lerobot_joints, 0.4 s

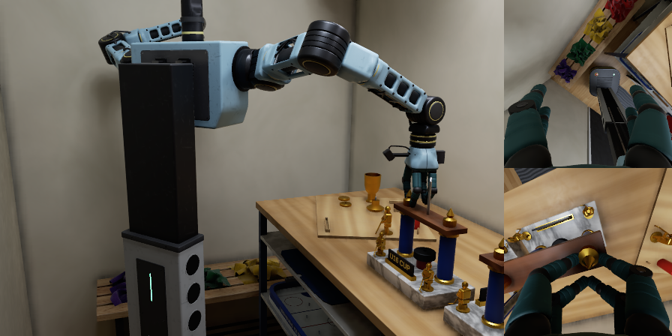R joints 70 132 -101 103 -82 62 117, 131 -628 183, 0 0 -100, 86 51 0, 20, tips 18 -17 130, 19 20 130, -19 5 127, -19 -5 127. L joints 116 66 -90 122 -68 105 -32, 369 239 420, 0 0 -100, 0 -100 0, 112, tips 19 66 131, 19 -66 131, -19 -66 131, -19 66 131. Torso joints 865. Base. Camera -1031 -885 534, 82 52 -23, 54 -84 -1
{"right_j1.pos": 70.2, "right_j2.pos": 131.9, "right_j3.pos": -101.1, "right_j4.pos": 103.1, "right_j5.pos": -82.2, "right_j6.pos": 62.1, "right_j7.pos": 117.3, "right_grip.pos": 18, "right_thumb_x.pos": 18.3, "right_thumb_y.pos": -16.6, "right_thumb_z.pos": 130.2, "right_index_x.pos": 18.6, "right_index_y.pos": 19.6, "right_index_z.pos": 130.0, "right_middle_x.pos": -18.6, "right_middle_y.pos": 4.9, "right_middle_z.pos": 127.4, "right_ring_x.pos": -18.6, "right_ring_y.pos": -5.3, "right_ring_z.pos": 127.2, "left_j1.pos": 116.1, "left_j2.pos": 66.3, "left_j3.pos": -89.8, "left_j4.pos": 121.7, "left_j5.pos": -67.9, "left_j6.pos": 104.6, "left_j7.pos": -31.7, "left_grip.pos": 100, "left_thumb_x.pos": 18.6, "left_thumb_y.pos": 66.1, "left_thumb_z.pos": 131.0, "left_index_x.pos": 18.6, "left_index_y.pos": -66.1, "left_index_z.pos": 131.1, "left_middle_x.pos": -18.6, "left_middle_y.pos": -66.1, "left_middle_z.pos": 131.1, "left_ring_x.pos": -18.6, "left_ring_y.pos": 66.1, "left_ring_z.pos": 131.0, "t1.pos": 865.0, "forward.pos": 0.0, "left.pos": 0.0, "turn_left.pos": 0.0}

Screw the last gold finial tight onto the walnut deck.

{"right_j1.pos": 70.1, "right_j2.pos": 132.2, "right_j3.pos": -101.0, "right_j4.pos": 103.7, "right_j5.pos": -82.3, "right_j6.pos": 62.1, "right_j7.pos": 117.9, "right_grip.pos": 13, "right_thumb_x.pos": 17.7, "right_thumb_y.pos": -17.7, "right_thumb_z.pos": 130.2, "right_index_x.pos": 18.6, "right_index_y.pos": 21.2, "right_index_z.pos": 129.9, "right_middle_x.pos": -18.6, "right_middle_y.pos": 5.9, "right_middle_z.pos": 127.4, "right_ring_x.pos": -18.6, "right_ring_y.pos": -6.4, "right_ring_z.pos": 127.3, "left_j1.pos": 116.1, "left_j2.pos": 66.6, "left_j3.pos": -89.8, "left_j4.pos": 121.8, "left_j5.pos": -67.9, "left_j6.pos": 104.7, "left_j7.pos": -31.9, "left_grip.pos": 100, "left_thumb_x.pos": 18.6, "left_thumb_y.pos": 66.1, "left_thumb_z.pos": 131.0, "left_index_x.pos": 18.6, "left_index_y.pos": -66.1, "left_index_z.pos": 131.1, "left_middle_x.pos": -18.6, "left_middle_y.pos": -66.1, "left_middle_z.pos": 131.1, "left_ring_x.pos": -18.6, "left_ring_y.pos": 66.1, "left_ring_z.pos": 131.0, "t1.pos": 864.9, "forward.pos": -0.1, "left.pos": 0.0, "turn_left.pos": 0.0}
